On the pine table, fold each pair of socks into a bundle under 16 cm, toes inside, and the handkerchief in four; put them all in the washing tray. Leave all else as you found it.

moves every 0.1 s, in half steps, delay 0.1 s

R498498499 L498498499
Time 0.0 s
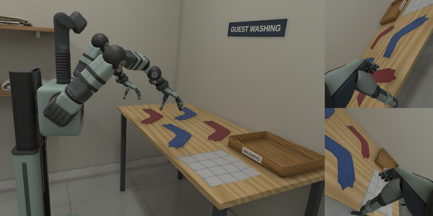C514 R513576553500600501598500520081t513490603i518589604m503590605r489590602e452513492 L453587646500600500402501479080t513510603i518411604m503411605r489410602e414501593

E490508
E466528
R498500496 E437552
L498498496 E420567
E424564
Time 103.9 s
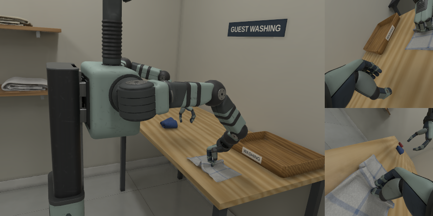C514 R562630514500600502458498591000t512530604i517541605m503540605r489538603e541536457 L537600577500600500400500492044t512489604i517432605m503432605r489432602e447530584

Rt504520492
R499498497
R499480497500502500500
R499458497500504500500
R497434497500506500500
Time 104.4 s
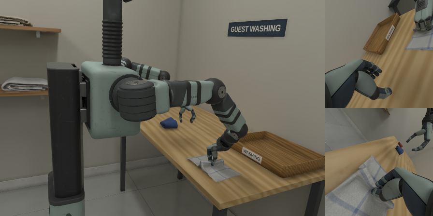C514 R562627514499600502459498591000t511531604i514541605m504541605r489538603e541534457 L537600577500600500400500492044t512489604i517432605m503432605r489432602e447530584

R495418498500508500500
R499412497500510500500
R503412493500508500500
R511414485500508500500
R520418476499510502500
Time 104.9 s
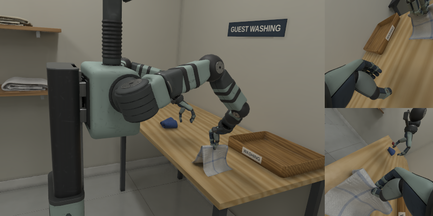C514 R562606513500600501466499594000t511531604i514541605m504541605r489538603e537515457 L537600577500600500400500492044t512489604i517432605m503432605r489432602e447530584

R532422462499510502500
R542424451500510500500
R550432442498510499500
R557440438498510499500
R549454445500508500500
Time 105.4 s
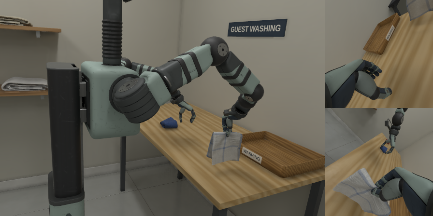C514 R573586502500600500475500597000t511531604i514542605m504541605r489538603e537501448 L537600577500600500400500492044t512489604i517432605m503432605r489432602e447530584

R537468457500506500500
R520482476
hold
hold
hold
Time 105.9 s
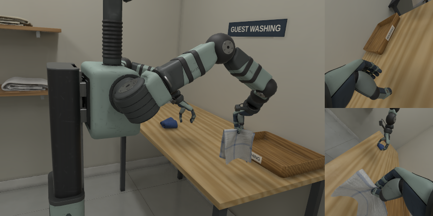C514 R580580494500600500479500598000t511531604i514542605m504541605r489538603e539498441 L537600577500600500400500492044t512489604i517432605m503432605r489432602e447530584

hold
hold
hold
R498500495
hold
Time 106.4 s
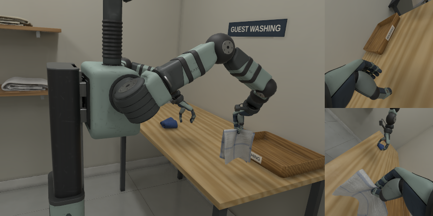C514 R580580494500600500479500598000t511531604i514542605m504541605r489538603e539498441 L537600577500600500400500492044t512489604i517432605m503432605r489432602e447530584

R497498497
hold
hold
B501500501
B506502503
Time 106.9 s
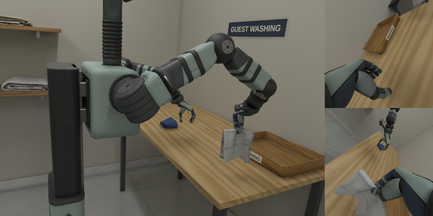C514 R580580494500600500479500598000t511531604i514542605m504541605r489538603e539498441 L537600577500600500400500492044t512489604i517432605m503432605r489432602e447530584

B514504506
B522506509
B529508513
B536510516
B542512518
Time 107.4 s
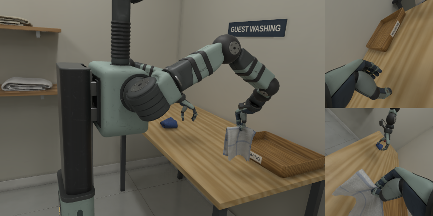C514 R587581506500600500476500597000t511531604i514542605m504541605r489538603e546499450 L542600587500600500401500489044t512489604i517432605m503432605r489432602e451530590

B546513520
B549514521
B550515522
B551515523
B551515523
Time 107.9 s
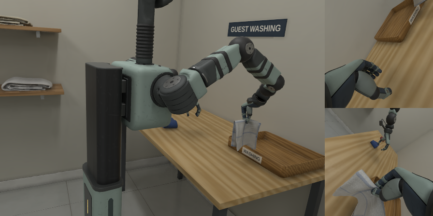C514 R603581535500600500468500595000t511531604i514542605m504541605r489538603e566498475 L551600612500600500402500481044t512489604i517432605m503432605r489432602e459530607

B549514522
B545513520
B541512518
B536510516
B529508513
